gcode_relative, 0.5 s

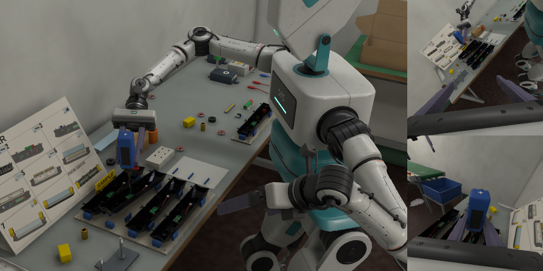R 592 -31 173, 24 86 -46, 96 -28 -2, 42. L 351 381 287, 41 -62 -67, -91 -24 -34, 128. Base. Camera 641 1219 1009, -18 -84 -52, -98 20 3

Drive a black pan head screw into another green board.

T1 G91 G1 X-39.7 Y-79.2 Z24.6 A0.3 B-0.5 C1.8 S31.7
